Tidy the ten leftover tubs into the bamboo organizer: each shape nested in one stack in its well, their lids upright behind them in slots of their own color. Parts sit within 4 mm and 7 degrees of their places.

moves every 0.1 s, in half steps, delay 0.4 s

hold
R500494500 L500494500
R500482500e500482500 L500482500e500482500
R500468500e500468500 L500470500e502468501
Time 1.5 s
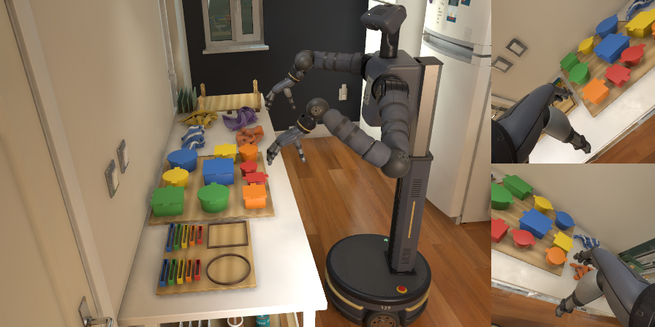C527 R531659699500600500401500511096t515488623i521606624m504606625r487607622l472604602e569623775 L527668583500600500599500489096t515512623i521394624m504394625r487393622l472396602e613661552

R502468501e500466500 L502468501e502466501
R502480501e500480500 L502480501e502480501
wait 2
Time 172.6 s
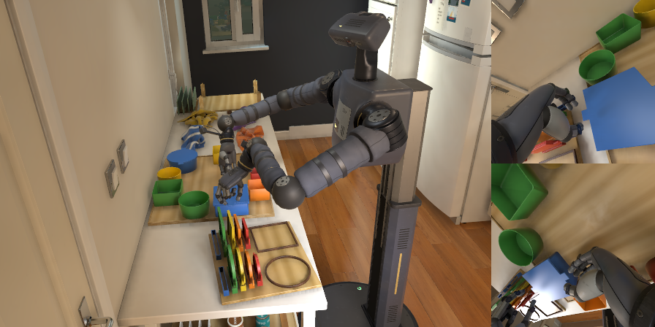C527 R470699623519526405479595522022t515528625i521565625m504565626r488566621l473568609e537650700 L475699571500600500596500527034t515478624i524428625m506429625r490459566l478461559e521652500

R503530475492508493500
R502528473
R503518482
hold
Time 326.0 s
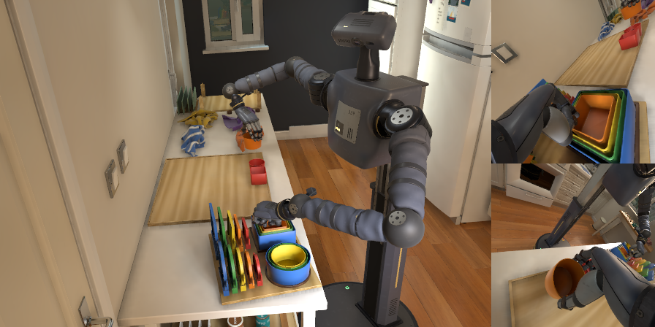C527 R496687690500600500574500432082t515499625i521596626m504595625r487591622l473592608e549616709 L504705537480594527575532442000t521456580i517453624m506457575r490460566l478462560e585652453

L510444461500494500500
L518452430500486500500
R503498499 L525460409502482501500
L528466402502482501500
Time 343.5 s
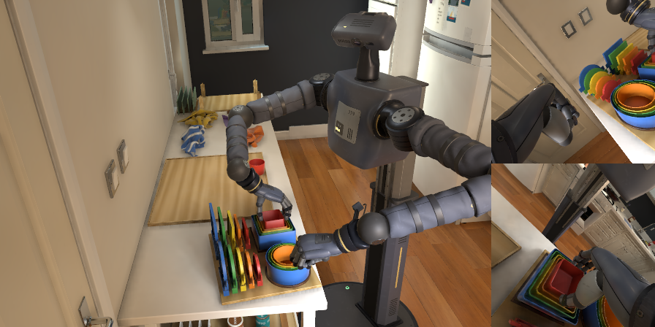C527 R511700542503600495598498519063t515506625i521584625m504585625r487585622l473581609e487636612 L525682458469594514593533487000t521456580i517453624m506457575r490460566l478462560e637619446

Rt500498500i500502500m500502500r500503500l500503500
Rt500497500i500504500m500504500r500504500l500504500
Rt500496500i500504500m500504500r500505500l500505500
Ri500505500m500505500r500505500l500508500
Rt500499500i500504500m500504500l500508499
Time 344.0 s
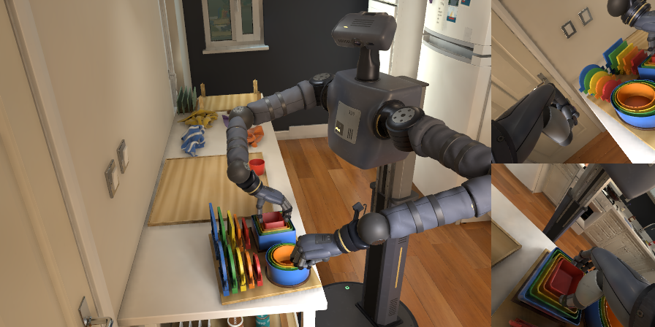C527 R511701542503600495598498519065t515505625i521585625m504585625r487585622l473581609e488637612 L525682458469594514593533487000t521456580i517453624m506457575r490460566l478462560e637619446

Rl500504499
Rl500503499
R502496501
R502474501504500500500e496478492
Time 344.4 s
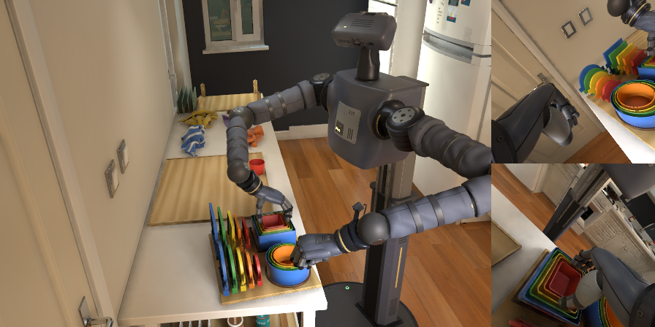C527 R511701542503600495598498519074t515501625i521590626m504590625r487591622l473588609e488637612 L525682458469594514593533487000t521456580i517453624m506457575r490460566l478462560e637619446

R500452506508502501500t500497500i500504500m500504500r500504500l499505498
R496454539508510501500
R494470574506516500500t500497500m500503500
R491490599504522501500e489486609
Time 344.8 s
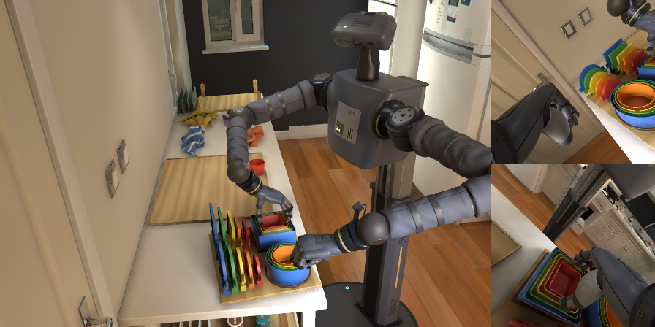C527 R511701542503600495598498519076t515501625i521592626m504592625r487592622l473592608e488637612 L525682458469594514593533487000t521456580i517453624m506457575r490460566l478462560e637619446

R489502611502524501500e498488625
R490508612500524500500e509494629
R492508608500524500500e521496627
R492506608500524500500e531492623
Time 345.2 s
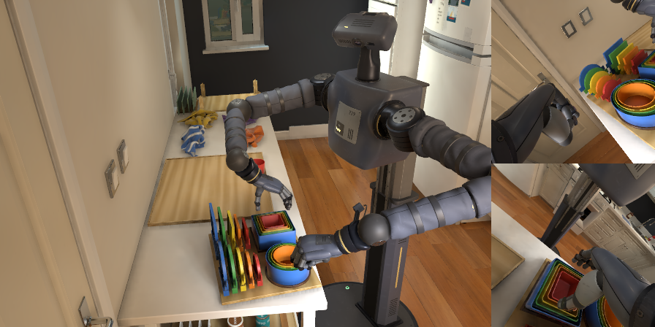C527 R511692550502600500599498513082t515498625i521596626m504596625r487596622l472597606e485631620 L525682457469594514593533487000t521456580i517453624m506457575r490460566l478462560e637619446

R491506610500522500500
R491508610500522500500
R491508610503524499500
R490506607503524499500
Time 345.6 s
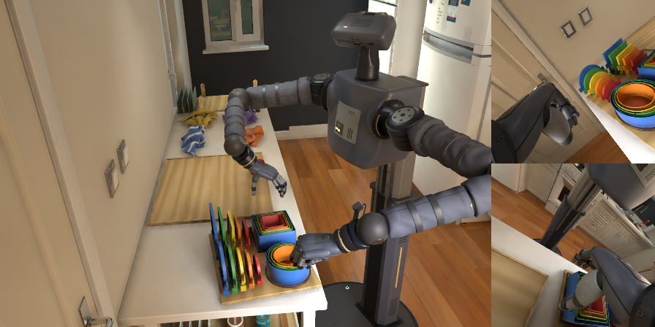C527 R508693574501600500600499494083t515498625i521596626m504596625r487596622l472597606e487630648 L525682458469594514593533487000t521456580i517453624m506457575r490460566l478462560e637619446

R490506607502524501500
R490506607500524500500
R491508610500524500500
R491508610502524501500
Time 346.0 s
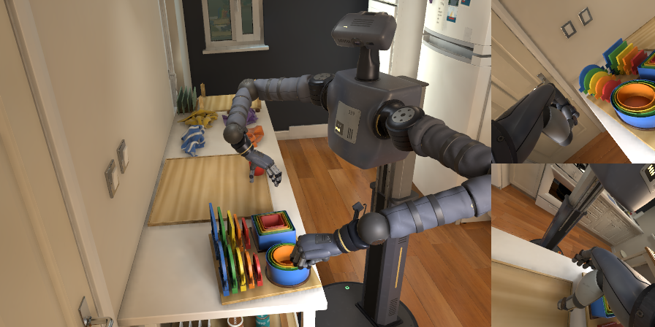C527 R506695598501600500597499477083t515498625i521596626m504596625r487596622l472597606e498628674 L525682458469594514593533487000t521456580i517453624m506457575r490460566l478462560e637619446

R489506609502524501500
R490506607500524500500
R490506607500522500500
R491508605502522501500
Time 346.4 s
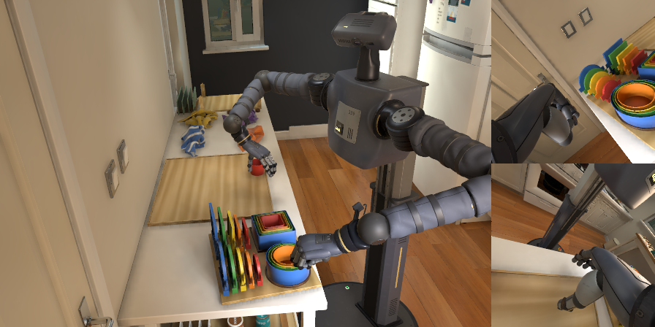C527 R504696622501600499591499459083t515498625i521596626m504596625r487596622l472597606e516625693 L525682458469594514593533487000t521456580i517453624m506457575r490460566l478462560e637619446

R491508599502522501500
R495506577502516501500e541494515
R496502552500512500500
R497500526
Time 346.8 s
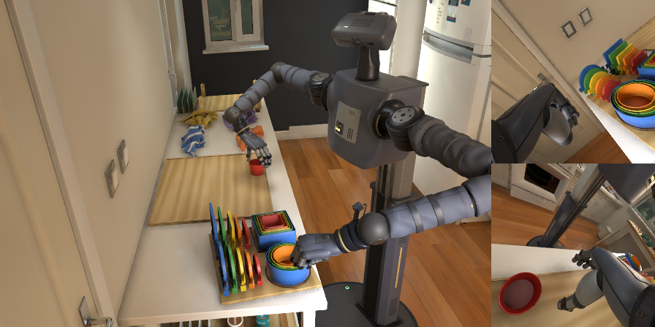C527 R502697645501600499583499444083t515498625i521596626m504596625r487596622l472597606e533620704 L525682458469594514593533487000t521456580i517453624m506457575r490460566l478462560e637619446

hold
hold
hold
R501514498
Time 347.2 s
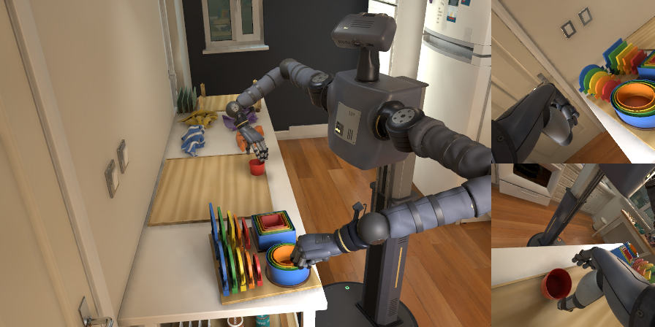C527 R501699663500600499574499433083t515498625i521596626m504596625r487596622l472597606e542618707 L525682458469594514593533486000t521456580i517453624m506457575r490460566l478462560e637620446

R501528498
R500534500
R498534499
R500530500
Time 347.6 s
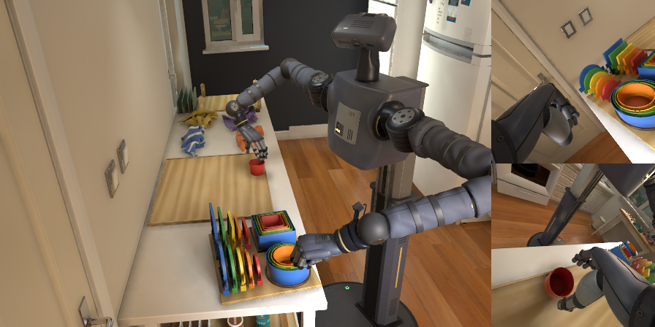C527 R500699664500600500574499433083t515498625i521596626m504596625r487596622l472597606e543617707 L525682458469594514593533487000t521456580i517453624m506457575r490460566l478462560e637620446

R500524500
R500514500
hold
hold
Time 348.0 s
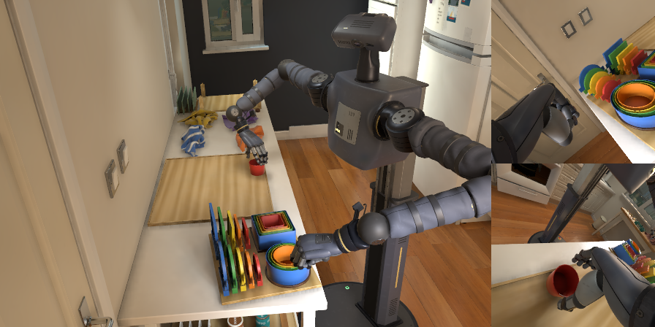C527 R500705664500600500574499433083t515498625i521596626m504596625r487596622l472597606e540618706 L525682458469594514593533487000t521456580i517453624m506457575r490460566l478462560e637620446

Rt500503500i500497500m500496500r500497500l500497502
Rt500511500i500489500m500489500r500489500l500490503
Rt500511500i500489500m500489500
Rt500503500i500499500m500500499r500495500l500496501
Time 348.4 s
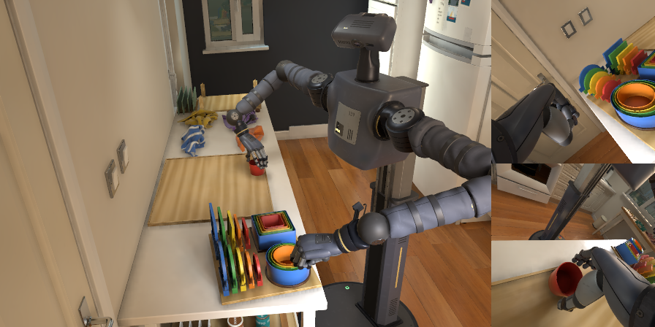C527 R500709664500600500574500433083t515498625i521596626m504596625r487596622l472597606e538619706 L525682458469594514593533487000t521456580i517453624m506457575r490460566l478462560e637620446

Rt500507500i500498500m500501500r500498500l500498501
Rt501512500i500495500m500499500
hold
Rt501512500i499491500m500495500r500497500l500497500
Rr500497500l500497500
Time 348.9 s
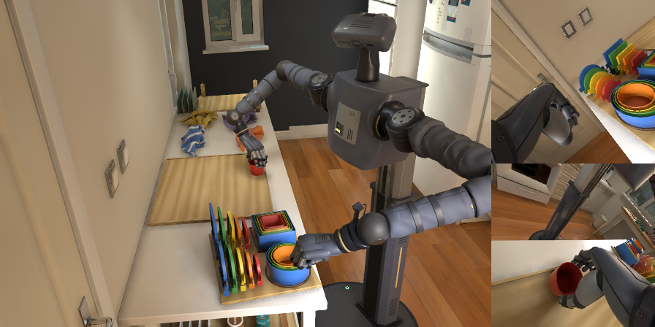C527 R500709663500600500574500433067t515505625i521588626m504587625r487586622l472588609e538619706 L525682458469594514593533487000t521456580i517453624m506457575r490460566l478462560e637620446

Rt500512499
Ri500491500
hold
hold
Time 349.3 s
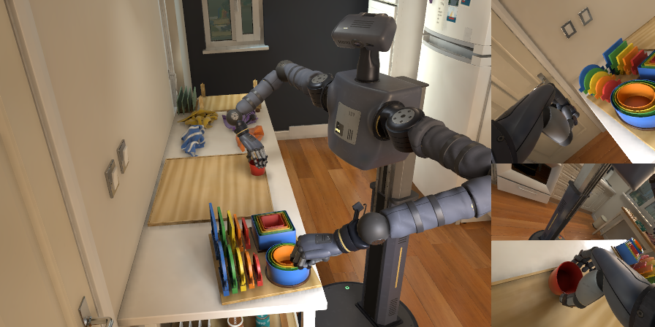C527 R500709663500600500574500433065t515508625i521589626m504588625r487585622l472586610e538619706 L525682458469594514593533487000t521456580i517453624m506457575r490460566l478462560e637620446

R500472500
R500444500
R502426501
R501420496
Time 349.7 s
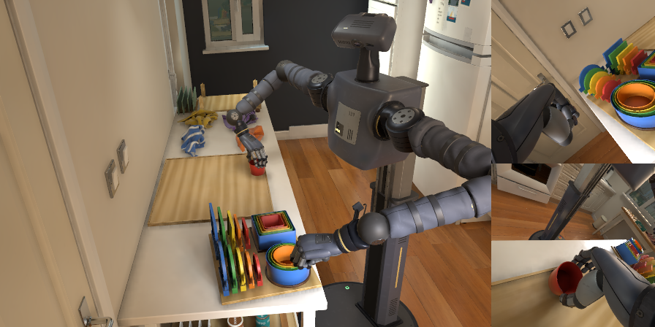C527 R500709663500600500574500433065t515508624i521588625m504588626r487583622l472584610e538619706 L525682458469594514593533487000t521456580i517453624m506457575r490460566l478462560e637620446

R503428474
R505446446500502500500
R508470420
R510490404500502500500
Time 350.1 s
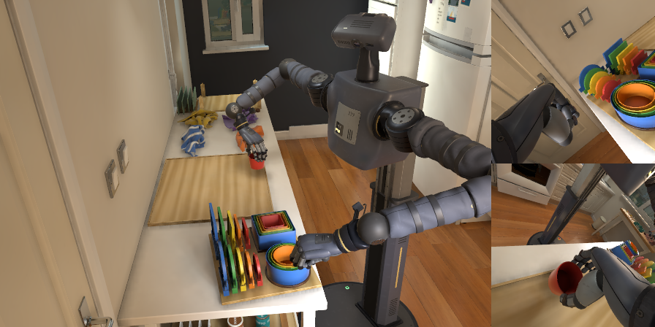C527 R500699663500600500574500433065t515508624i521588625m504587626r487583622l472584610e542617707 L525682458469594514593533487000t521456580i517453624m506457575r490460566l478462560e637620446

R511498397
R511498395500502500500
R513498396
R512498398498502499500e434512471
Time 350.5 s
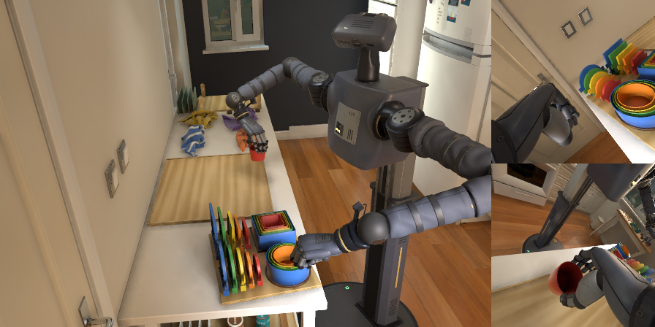C527 R501687653500600500574500432065t515508624i521588625m504587626r487583622l472584610e543617707 L525682458469594514593533487000t521456580i517453624m506457575r490460566l478462560e637620446

R512498398498504499500e429508463
R511498397e427508456
R511498397
R511498397498502499500
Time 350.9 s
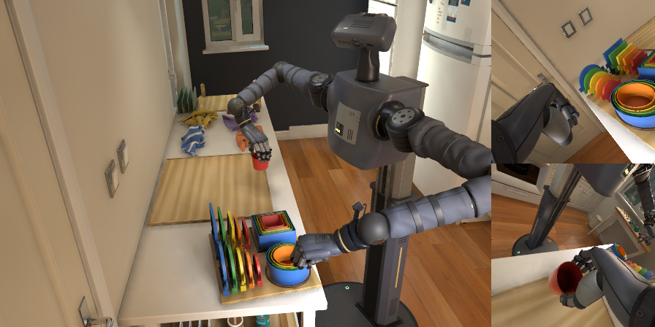C527 R504686630500600501573501431065t515508624i521588625m504587626r487583622l472584610e531620703 L525682458469594514593533487000t521456580i517453624m506457575r490460566l478462560e637620446

R513498396
R512498398500502500500
R512498398499504502500e434504420
R511496397
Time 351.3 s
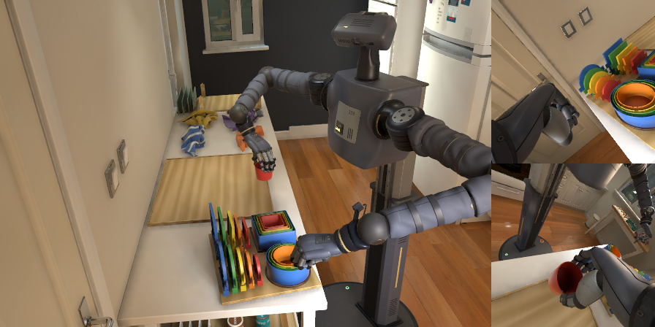C527 R506686608500600500572500430065t515508624i521588625m504587626r487583622l472584610e515622693 L525682458469594514593533487000t521456580i517453624m506457575r490460566l478462560e637619446

R511496397
R512498398498502499500
R512498398e458502406
R512498398
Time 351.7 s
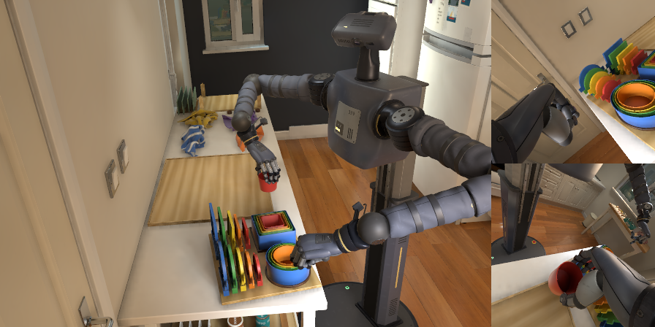C527 R509686585500600501570500429065t515508624i521588625m504587626r487583622l472584610e500625677 L525682458469594514593533487000t521456580i517453624m506457575r490460566l478462560e637619446

R511496397499502502500
R512498398500504500500
R512498398e488502401
R512496398497502501500e495498400
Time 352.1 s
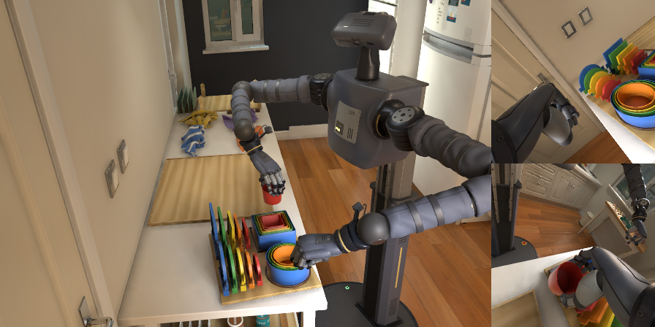C527 R512685563500600500569500428065t515508624i521588625m504587626r487583622l472584610e489626656 L525682458469594514594533487000t521456580i517453624m506457575r490460566l478462560e637619446

R511496397497502501500e502498398
R511498397
R512498400500502500500
R512496400
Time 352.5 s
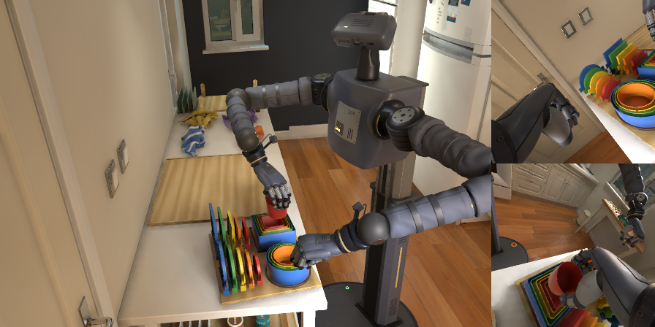C527 R515685540501600501568500427065t515508624i521588625m504587626r487583622l472584610e484627633 L525682458469594514593533487000t521456580i517453624m506457575r490460566l478462560e637619446

R511498402497502501500e527502410
R510500410497504501500e530500413
R507510436e525508443
R504518467e516512468
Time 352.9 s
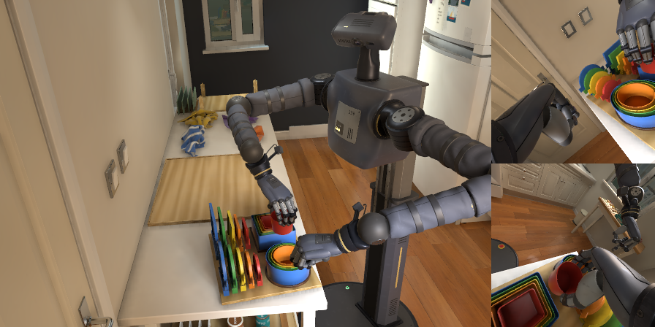C527 R517685517501600501567500426065t515508624i521588625m504587626r487583622l472584610e486628611 L525682458469594514593533487000t521456580i517453624m506457575r490460566l478462560e637619446

R500514489
hold
R499500502
hold
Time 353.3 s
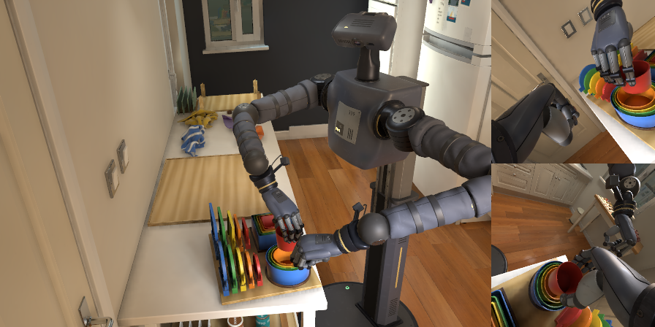C527 R520685498500600501566500425065t515508624i521588625m504587626r487583622l472584610e493629593 L525682458469594514593533487000t521456580i517453624m506457575r490460566l478462560e637619446

R500504500
R499520504497500501500
R497540507494500500500
R499550508493500502500
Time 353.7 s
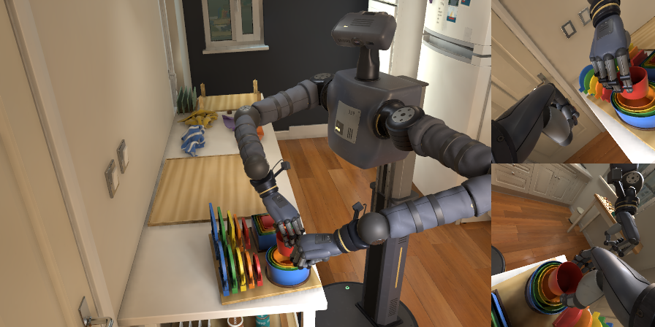C527 R519687497500600500565500424065t515508624i521588625m504587626r487583622l472584610e493630591 L525682458469594514593533487000t521456580i517453624m506457575r490460566l478462560e637619446

R502550505493500506500
R503540503
R502530501
R500516500499500502500
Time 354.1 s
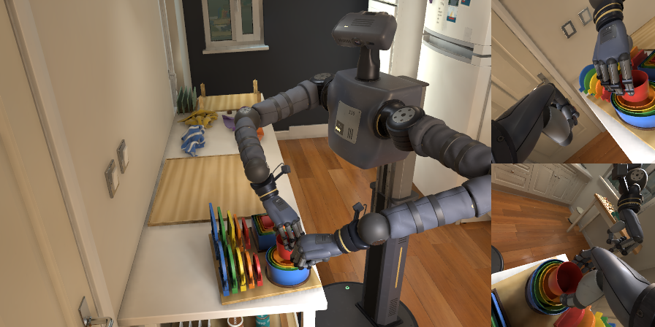C527 R519692497500600498566498424065t515508624i521588625m504587626r487583622l472584610e493633593 L525682458469594514593533487000t521456580i517453624m506457575r490460566l478462560e637619446

Rt501509500i499493500m501497499
Rt500503500i500498500m500499500
Rt500499500i500501500m500501500r500501500l500501500
Rt500498500i500502500m500502500r500503500l500502500
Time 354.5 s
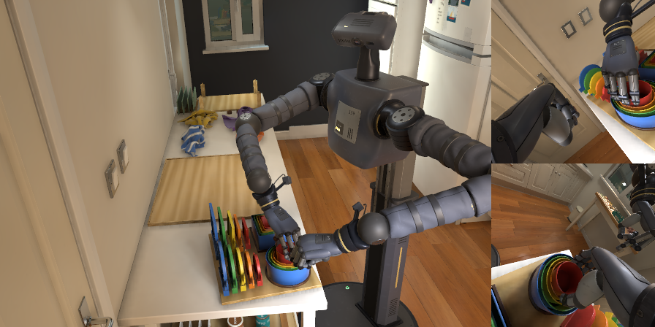C527 R519701498497600495566498425065t515508624i521588625m504587626r487583622l472584610e494638594 L525682458469594514593533487000t521456580i517453624m506457575r490460566l478462560e637619446

Rt500497500i500503500m500504500r500504500l500503500
Rt500496500i500504500m500505500r500505500l500504500
Rt500494500i500506500m500505500r500510500l500508498
Ri500502500l500507497
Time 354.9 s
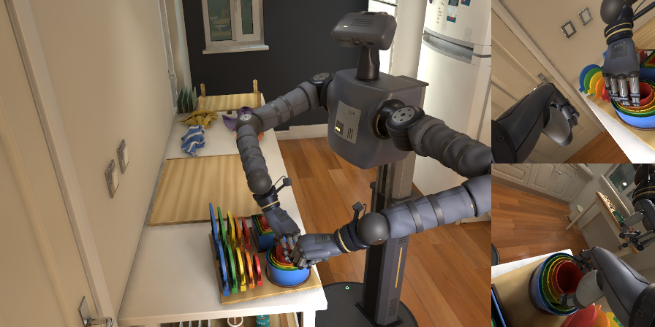C527 R519701498497600495566498425067t515507624i521589625m504588625r487583622l472585610e494639594 L525682458469594514593533487000t521456580i517453624m506457575r490460566l478462560e637619446

hold
hold
hold
hold
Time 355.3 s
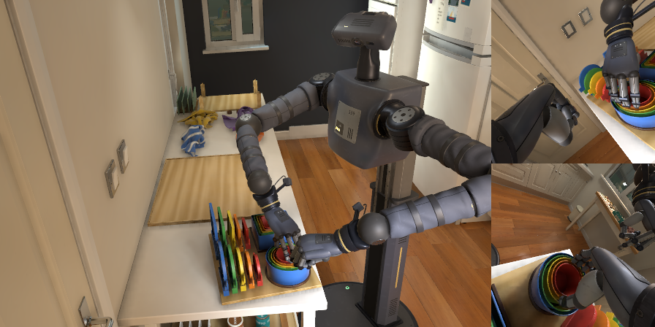C527 R519701498497600495566498425076t515502624i521594625m504593625r487589622l472590609e494639594 L525682458469594514593533487000t521456580i517453624m506457575r490460566l478462560e637619446

R500496500
R499472502501500496500e494480498
R499448508505502493500
R491446535507508494500
R486456567504516495500
R482468594501520496500e463462593
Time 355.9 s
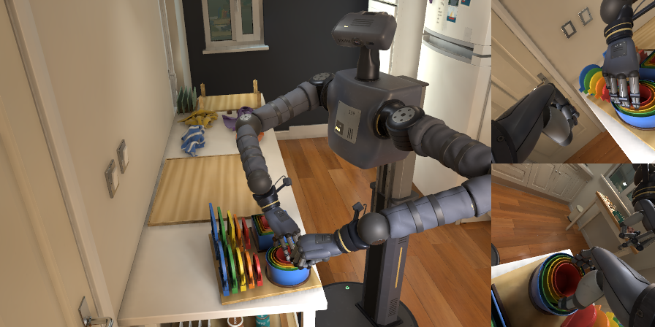C527 R519701498497600495566498425080t515499624i521594625m504594625r487595622l473592608e494639594 L525682458469594514593533487000t521456580i517453624m506457575r490460566l478462560e637619446

R480478606501522498500
R481482608501524498500
R482484604503526499500
R481484604502524501500
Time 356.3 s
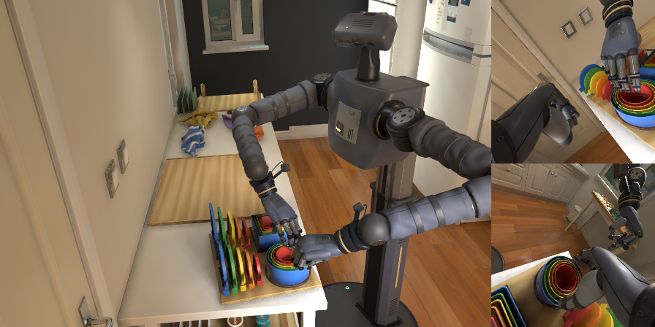C527 R518691505501600498561498420080t515499624i521594625m504594625r487595622l473592608e489631601 L525682457469594514593533487000t521456580i517453624m506457575r490460566l478462560e637619446

R481484604502524501500e506472611
R482484606503524499500e515474614
R482484606501524498500e526480614
R480484606500524500500
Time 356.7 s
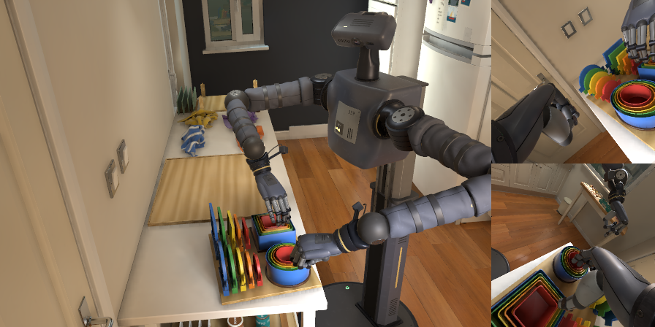C527 R514686528501600498545498411080t515499624i521594625m504594625r487595622l473592608e484624626 L525682458469594514593533487000t521456580i517453624m506457575r490460566l478462560e637619446

R480484606502524501500
R480484606503524499500
R481484604503524499500
R480484606502524501500
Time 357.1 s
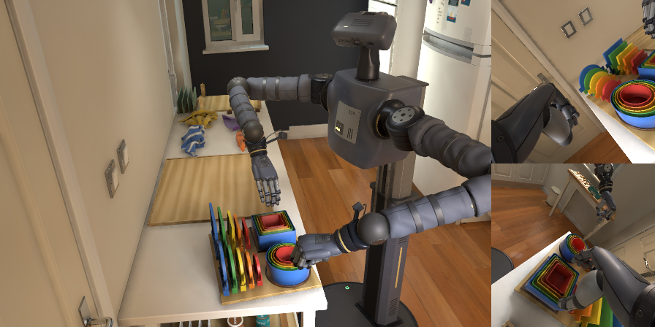C527 R509683551501600498528498404080t515499624i521594625m504594625r487595622l473592608e487619652 L525682458469594514593533487000t521456580i517453624m506457575r490460566l478462560e637619446

R480484606502524501500
R481484602501522498500
R484484594501520498500
R487488574502518501500
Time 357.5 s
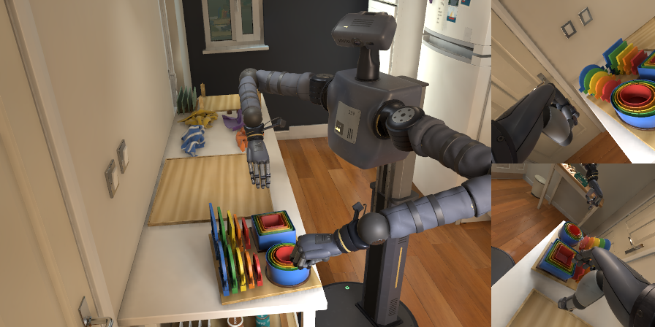C527 R505679574501600498509498400080t515499624i521594625m504594625r487595622l473592608e500618677 L525682458469594514593533487000t521456580i517453624m506457575r490460566l478462560e637619446

R489492552502512501500
R493496525
hold
hold
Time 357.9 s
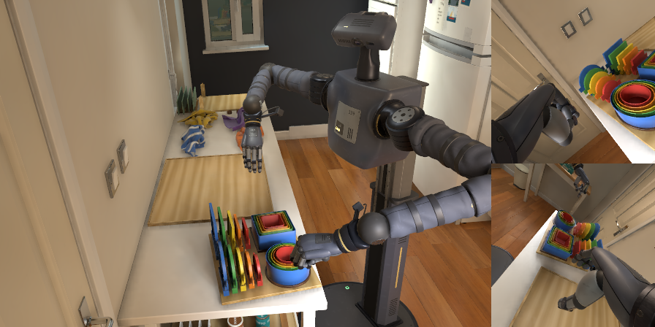C527 R501675596501600498492498400080t515499624i521594625m504594625r487595622l473592608e521619698 L525682458469594514593533487000t521456580i517453624m506457575r490460566l478462560e637619446

hold
L475508510504500501500
L448516519509498505500
L426524526515498510500
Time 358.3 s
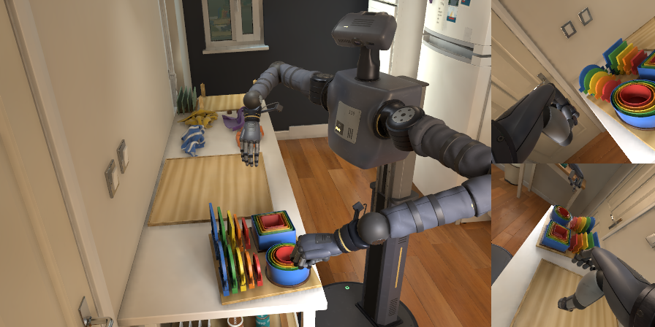C527 R500674603500600498487498401080t515499624i521594625m504594625r487595622l473592608e529619702 L525682458469594514593533487000t521456580i517453624m506457575r490460566l478462560e637619446

L414530530519498513500
L417530529523498517500
L427524524527498519500
L438524522529496519500
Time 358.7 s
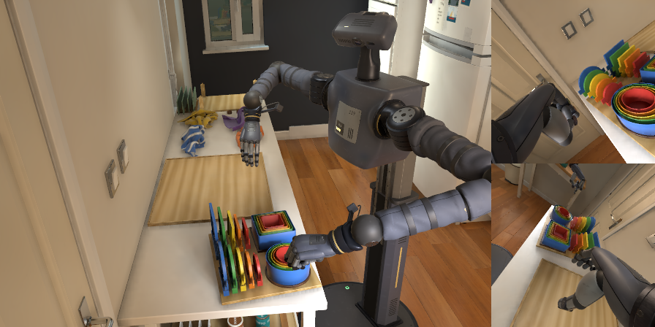C527 R500674604500600499487499401080t515499624i521594625m504594625r487595622l473592608e529619702 L520683460467593517593535488000t521456580i517453624m506457575r490460566l478462560e632622445

L443522521530496522500
L451528518525496518500
L460534517519496513500e478594543
L471534519510498508500e483576541
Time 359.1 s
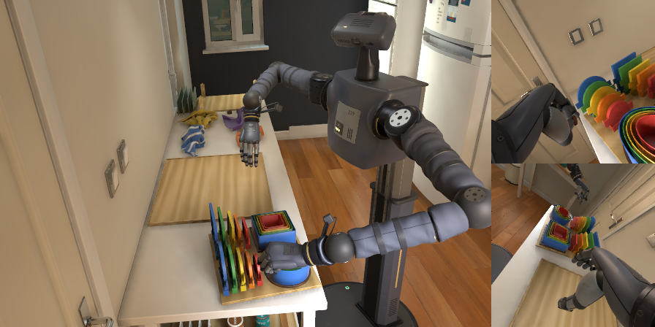C527 R499674603500600499487499401080t515499624i521594625m504594625r487595622l473592608e529619702 L502689466457584532588547496000t521456580i517453624m506457575r490460566l478462560e619636444

L485536518e488552532
L495526509e494532521
L500520500
L501516496
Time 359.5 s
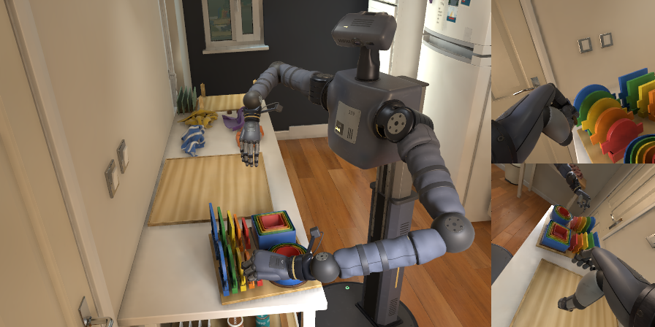C527 R499674603500600499487499401080t515499624i521594625m504594625r487595622l473592608e529619702 L490695471446571546581557508000t521456580i517453624m506457575r490460566l478462560e612658451

L501514496
L501510498
hold
L499492502
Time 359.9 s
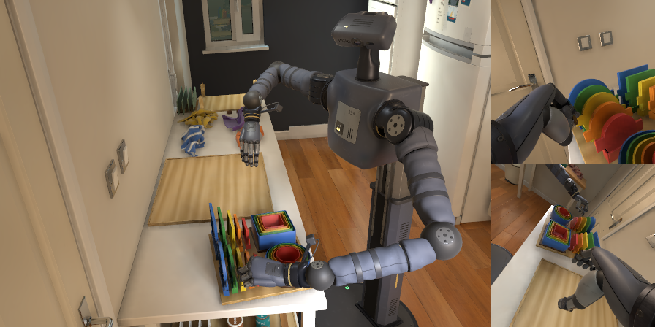C527 R499674603500600499487499401080t515499624i521594625m504594625r487595622l473592608e529619702 L488701473445569546581558509000t521456580i517453624m506457575r490460566l478462560e611666457

L500484500
L504470495e509490493
L512458490
L532452482493500495500
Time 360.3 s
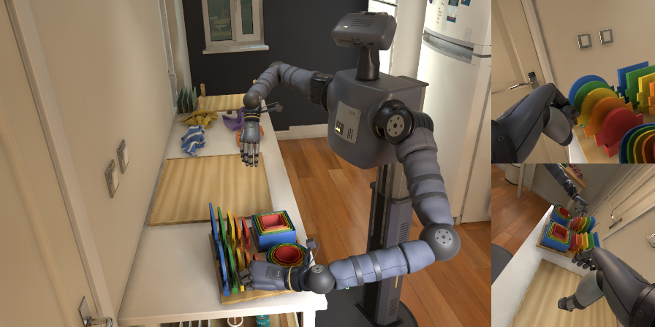C527 R499674603500600499487499401080t515499624i521594625m504594625r487595622l473592608e529619702 L488703473445569546581558509000t521456580i517453624m506457575r490460566l478462560e611668458

L551452476485502490500
L565458473478502485500
L574468474475504482500
L578472474475504482500
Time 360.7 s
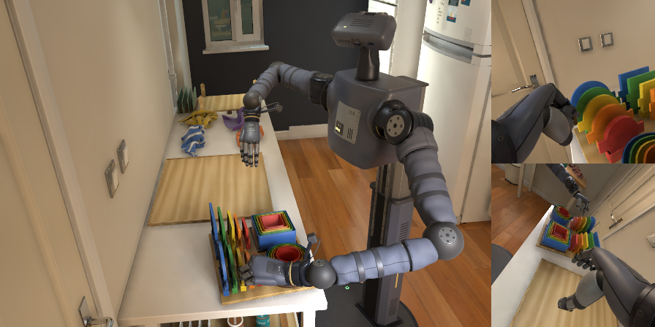C527 R499674603500600499487499401080t515499624i521594625m504594625r487595622l473592608e529619702 L489697472445569546581558509000t521456580i517453624m506457575r490460566l478462560e613665456

L578474474475502482500
L574474474475502482500
L569476476477504483500
L554482482481504487500
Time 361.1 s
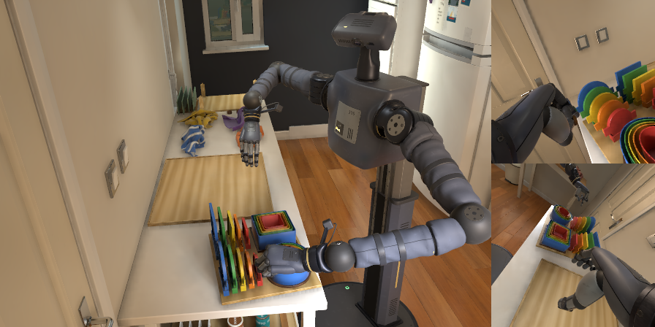C527 R499674603500600499487499401080t515499624i521594625m504594625r487595622l473592608e529619702 L503689466453581535586550500000t521456580i517453624m506457575r490460566l478462560e623644447

L536488488486502491500
L519494494
L505498498
hold
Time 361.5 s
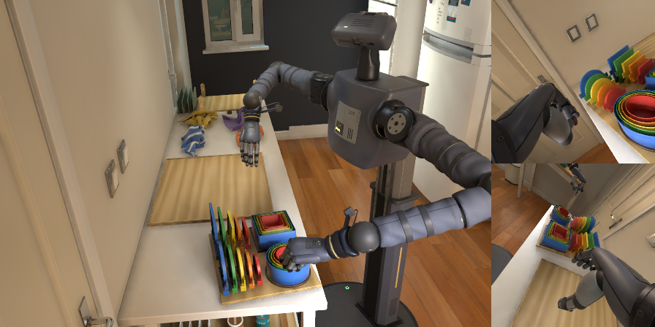C527 R499674603500600499487499401080t515499624i521594625m504594625r487595622l473592608e529619702 L520684460465591519592538490000t521456580i517453624m506457575r490460566l478462560e634624445

hold
L485504524496500500500
L470510546490502503500
L462514556488502504500
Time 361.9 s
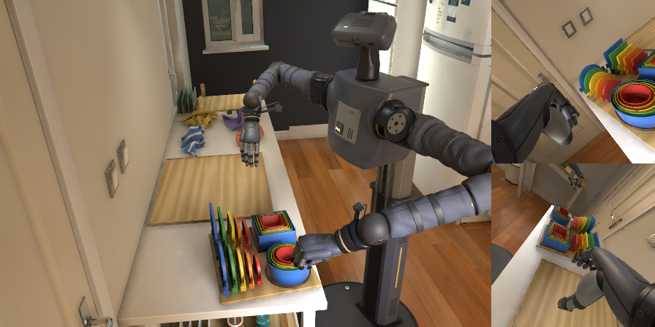C527 R499674603500600499487499401080t515499624i521594625m504594625r487595622l473592608e529619702 L525682458469594514593533487000t521456580i517453624m506457575r490460566l478462560e637618446

L460514556490502505500
L460512556490500505500
L455516564487500506500
L445520578483502506500
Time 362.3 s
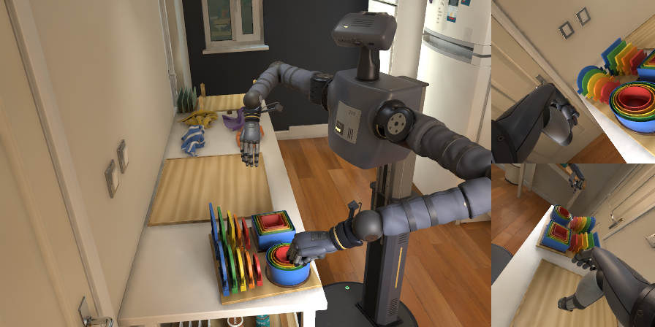C527 R500674603500600499487499401080t515499624i521594625m504594625r487595622l473592608e529619702 L522683463468594511593533485000t521456580i517453624m506457575r490460566l478462560e635622446

L440520587483502506500
L437520588482500508500
L437520590482500508500
L439522590480502508500
